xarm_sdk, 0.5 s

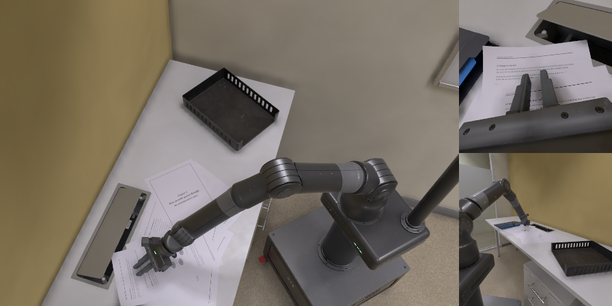R 873 -160 29, 78 -3 -62, -2 -100 1, 18. Camera 917 447 1599, -29 -47 -83, -88 47 4
arm.set_servo_cartesian([873.5, -160.0, 28.6, 178.6, -51.6, -0.3])
arm.set_gripper_position(141)

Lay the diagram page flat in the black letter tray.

arm.set_servo_cartesian([873.9, -163.4, 27.4, 179.1, -52.0, -1.8])
arm.set_gripper_position(247)
